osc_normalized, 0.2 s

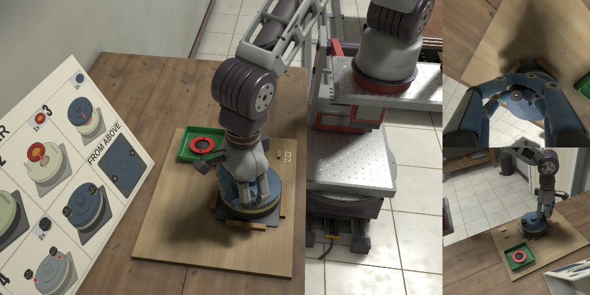R 844 -331 85, 0 1 -100, -78 -63 0, 0, tips 18 -7 141, 18 2 139, -18 17 146, -18 -17 146. Base. Camera 1399 -283 720, -73 -11 -67, -15 99 0

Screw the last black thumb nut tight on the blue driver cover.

[0.000, 0.000, 0.000, 0.000, 0.000, 0.000, 1.00, 0.000, -0.104, 0.069, 0.000, 0.134, 0.116, 0.000, 0.119, 0.120, 0.000, -0.119, 0.120, 0.000, 0.000, 0.000]
